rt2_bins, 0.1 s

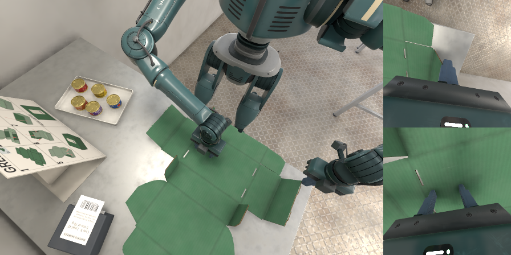R 409 28 15, 0 0 -100, 10 99 0, 55. L 368 376 87, 1 0 -100, 11 99 0, 0. Base. Camera 646 51 670, -41 -15 -90, -47 88 6

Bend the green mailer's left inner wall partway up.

0 128 128 128 128 128 128 127 122 122 119 128 128 128 255 128 128 128
